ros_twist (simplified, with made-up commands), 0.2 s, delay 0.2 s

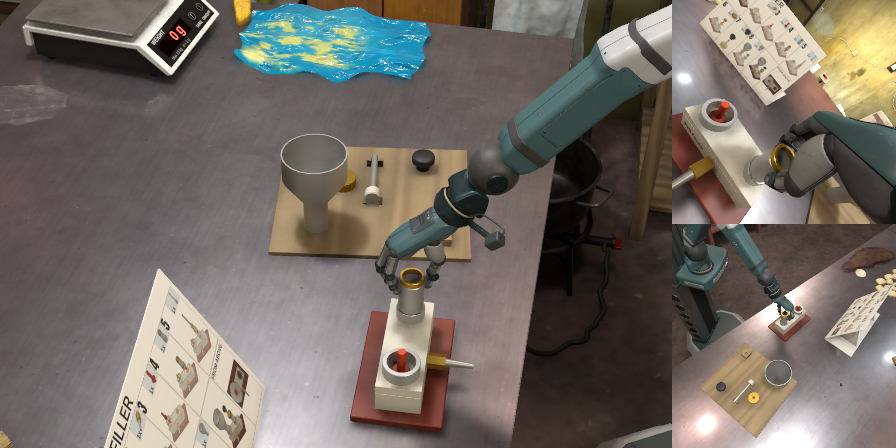R 586 -158 141, -1 -4 -100, 97 -25 0, 30, tips 15 23 124, 23 69 126, 6 68 124. Base. Camera 1096 990 1334, -24 -72 -65, -94 33 -1

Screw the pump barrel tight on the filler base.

twist: {linear: {x: 0.000, y: 0.000, z: 0.002}, angular: {x: 0.26, y: -0.10, z: -0.36}}
gripper: {position: 0.016}
thumb: {thumb_x: 0.000, thumb_y: 0.000, thumb_z: 0.000}
index: {index_x: 0.000, index_y: 0.000, index_z: 0.000}
middle: {middle_x: 0.000, middle_y: 0.000, middle_z: 0.000}
cmd_vel: {linear: {x: 0.000, y: 0.000}, angular: {z: 0.00}}
